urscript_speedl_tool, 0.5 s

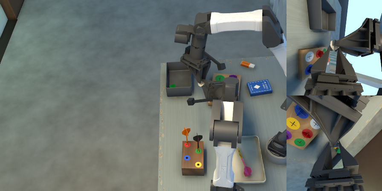R 81 1185 1094, -19 96 -19, -67 -27 -69, 25. L 87 1193 1077, -23 34 91, 17 -91 38, 23. Camera 1323, -10 75 65, 99 13 0

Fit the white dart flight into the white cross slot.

speedl(in_tool([0.000, -0.001, 0.000, 0.00, 0.00, 0.00]), a=5) # right
rq_move(175) # right
speedl(in_tool([0.001, -0.001, 0.000, 0.01, -0.01, -0.01]), a=5) # left
rq_move(201) # left
